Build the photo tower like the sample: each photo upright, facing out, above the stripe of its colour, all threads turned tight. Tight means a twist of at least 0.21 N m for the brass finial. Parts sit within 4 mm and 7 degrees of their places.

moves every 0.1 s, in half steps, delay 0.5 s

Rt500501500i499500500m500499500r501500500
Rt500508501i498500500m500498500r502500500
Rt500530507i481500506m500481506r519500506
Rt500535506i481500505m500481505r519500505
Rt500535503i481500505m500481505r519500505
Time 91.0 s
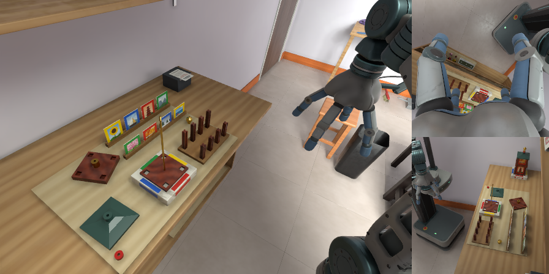C543 R587587355500600500424500435160t500407658i593500658m500593658r407500658e588544287

Rt500535498i480500503m500480503r520500503
Rt500529495i480500502m500480502r520500502
Rt500522494i480500501m500480501r520500501
Ri480500500m500480500r520500500
Ri480500499m500480499r520500499
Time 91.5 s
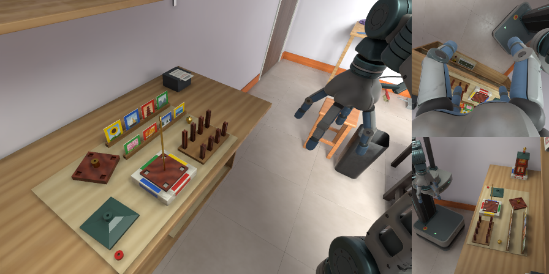C543 R587587355500600500424500435122t500437664i578500662m500578662r422500662e588544287

Ri482500498m500482498r518500498
Ri487500497m500487497r513500497
Ri491500497m500491497r509500497
Ri493500497m500493497r507500497
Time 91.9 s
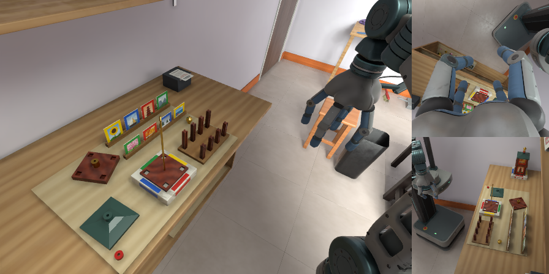C543 R587587355500600500424500435062t500472658i553500665m500553665r447500665e588544287

R500498500i493500497m500493497r507500497
R500490500i494500497m500494497r506500497e500492500
R500482500i495500497m500495497r505500497e500480500
R500480500e500478500
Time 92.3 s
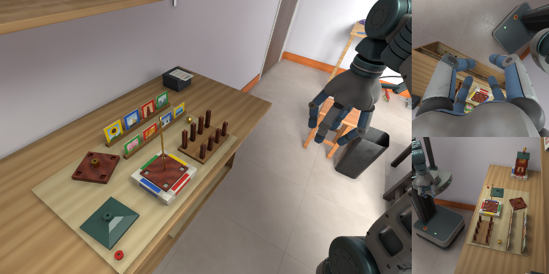C543 R587587355500600500424500435044t500473657i536500662m500536662r464500662e588544287

R500488500e500486500
hold
hold
hold
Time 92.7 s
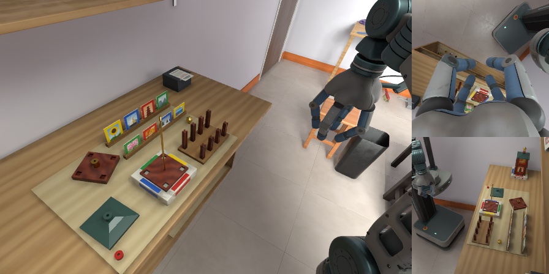C543 R587585355500600500424500435036t500473657i528500659m500528659r472500659e588543287

B501500498
B502500493
B505500484
B508500474
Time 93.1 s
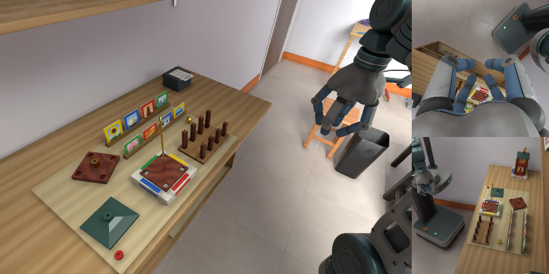C543 R587583355500600500424500435034t500473657i526500657m500526657r474500657e588541287

B510500465
B513499457
R502500499 B515499450
B517499444
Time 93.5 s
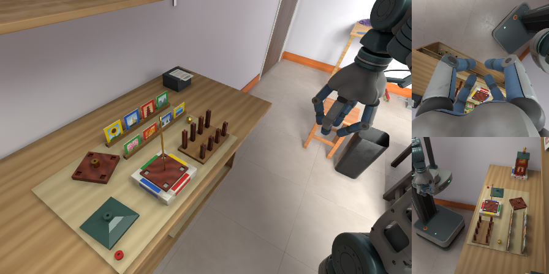C543 R590583356500600500422500438034t500473657i526500657m500526657r474500657e589541287

R502500499 B519499439
B521499433
B523498428
B524498424
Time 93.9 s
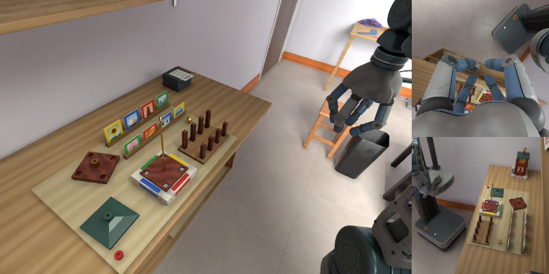C543 R602583358500600500415500447034t500473657i526500657m500526657r474500657e593541290

B524498423
B524498422
B525498421
B525498421
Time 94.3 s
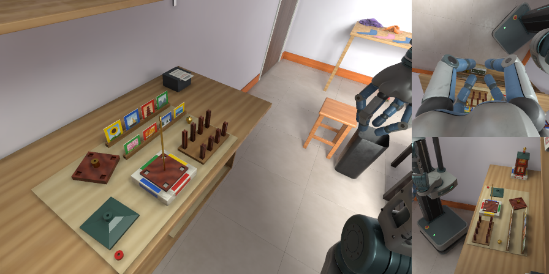C543 R622583359500600500406500466034t500473657i526500657m500526657r474500657e599541295

B524498423
B523498425
B522498429
B521498434
